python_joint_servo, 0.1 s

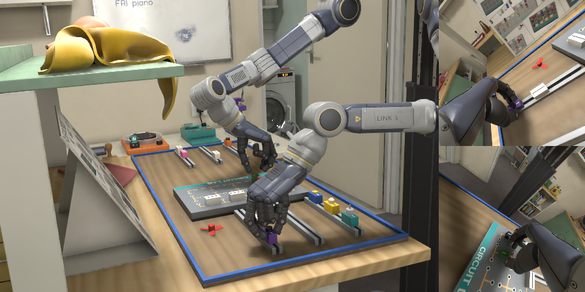R joints -2 61 -66 40 81 -109 -133, 448 -23 74, -2 0 -100, -100 10 2, 24, tips 15 28 125, 25 66 126, 6 67 125, -10 42 57, -22 41 52. L joints 62 37 -75 83 27 -57 15, 553 284 45, 0 0 -100, -100 0 0, 17, tips 15 -30 124, 24 -62 125, 6 -63 125, -10 -40 66, -21 -39 59. Torso joints 639. Base. Camera 882 1039 424, -29 -92 -24, -95 32 -6
right.servo_j([-0.039, 1.068, -1.148, 0.696, 1.405, -1.906, -2.324])
right.gripper.move(0.024)
right.move_thumb(0.015, 0.028, 0.125)
right.move_index(0.025, 0.066, 0.126)
right.move_middle(0.006, 0.067, 0.125)
right.move_ring(-0.010, 0.042, 0.057)
right.move_little(-0.022, 0.041, 0.052)
left.servo_j([1.074, 0.649, -1.314, 1.451, 0.471, -0.996, 0.258])
left.gripper.move(0.017)
left.move_thumb(0.015, -0.030, 0.124)
left.move_index(0.024, -0.062, 0.125)
left.move_middle(0.006, -0.063, 0.125)
left.move_ring(-0.010, -0.040, 0.066)
left.move_little(-0.021, -0.039, 0.059)
torso.move(0.639)
base.move(0.000, 0.000, 0.000)

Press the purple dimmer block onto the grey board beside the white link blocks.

right.servo_j([0.154, 1.008, -1.131, 0.902, 1.423, -1.903, -2.117])
right.gripper.move(0.026)
right.move_thumb(0.015, 0.025, 0.125)
right.move_index(0.024, 0.068, 0.125)
right.move_middle(0.006, 0.068, 0.125)
right.move_ring(-0.010, 0.040, 0.061)
right.move_little(-0.022, 0.040, 0.056)
left.servo_j([1.072, 0.644, -1.316, 1.449, 0.465, -0.992, 0.260])
left.gripper.move(0.012)
left.move_thumb(0.015, -0.031, 0.124)
left.move_index(0.024, -0.058, 0.125)
left.move_middle(0.006, -0.059, 0.125)
base.move(0.000, 0.000, -0.001)
